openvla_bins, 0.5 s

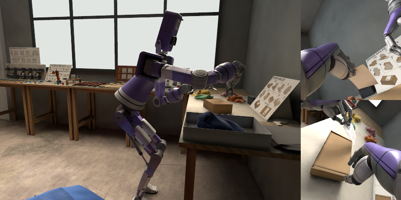R 549 -34 1385, -2 98 20, 18 -19 97, 30, tips 15 25 124, 21 69 125, 4 70 125, -12 70 122. L 486 -102 1554, 92 36 15, -38 91 15, 0, tips 15 -39 124, 24 -48 125, 6 -52 125, -10 -43 56. Base. Camera 1165, 2 -98 -20

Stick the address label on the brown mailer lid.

128 128 128 128 128 128 78 128 128 128 128 128 128 128 128 128 128 128 128 131 140 81 129 128 123 0 128 128 128 128 127 128 128 128 128 128 128 128 128 128 128
